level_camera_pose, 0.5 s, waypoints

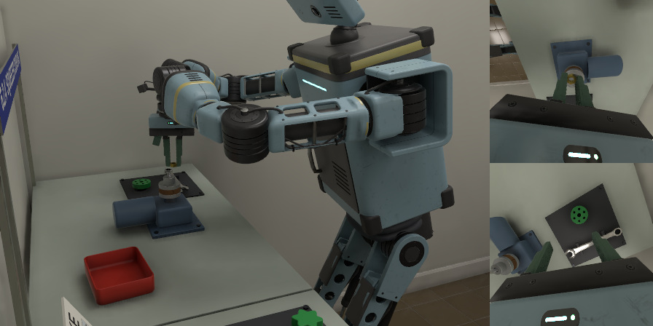R -269 388 1439, -31 95 -4, -12 1 99, 76. L -184 382 1186, -1 100 0, -100 -1 -7, 16. Base. Camera 570, 0 31 95, 100 0 0
R433597610469595496488501599076 L454595547499600500400499493016 B500500500

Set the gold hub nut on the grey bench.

R438597594470595493478500598076 L464604529500600501404500528011
